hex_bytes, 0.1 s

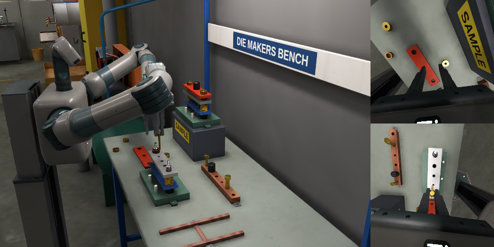R -123 592 1427, 0 100 -1, -97 0 -25, 16. L -178 703 1705, 0 100 -1, 100 0 -1, 43. Base. Camera 832, -1 36 93, 100 2 0

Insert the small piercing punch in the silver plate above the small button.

8067FD816800800800FFF800800800800800800A9D800800800
